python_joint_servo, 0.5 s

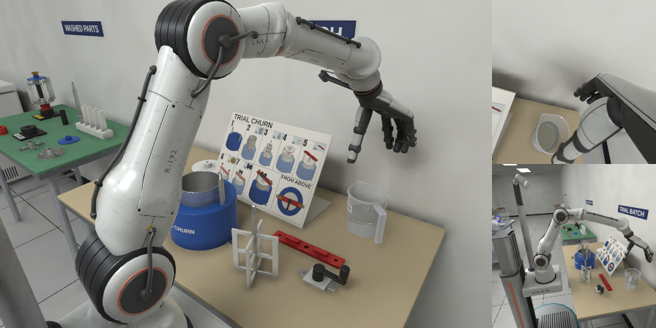R joints 10 22 84 -22 44 6, 757 -125 258, -1 0 -100, 93 -36 -1, 136, tips 21 -14 176, 30 147 177, 5 147 178, -18 147 172, -39 146 146. Torso joints 458. Base. Camera -113 -390 641, 69 58 -44, 63 -78 -3
arm.servo_j([0.173, 0.388, 1.474, -0.383, 0.770, 0.101])
arm.gripper.move(0.136)
arm.move_thumb(0.021, -0.014, 0.176)
arm.move_index(0.030, 0.147, 0.177)
arm.move_middle(0.005, 0.147, 0.178)
arm.move_ring(-0.018, 0.147, 0.172)
arm.move_little(-0.039, 0.146, 0.146)
torso.move(0.458)
base.move(0.000, 0.000, 0.000)

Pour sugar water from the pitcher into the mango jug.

arm.servo_j([0.099, 0.482, 1.567, -0.789, 0.714, 0.791])
arm.move_middle(0.005, 0.148, 0.178)
